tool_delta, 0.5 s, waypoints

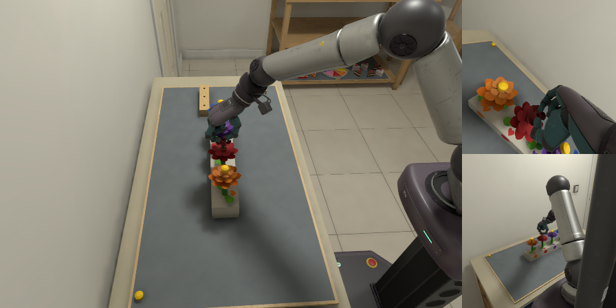R -12 635 669, 0 100 0, -97 0 -25, 5, tips 18 32 107, 18 59 108, 7 44 66, -10 42 59, -22 40 53. Base. Camera 819, 1 72 70, 100 -2 0

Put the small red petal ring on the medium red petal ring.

R500500514500500500495t500503498i501496498m500500501r500500500l500500500 B500500500
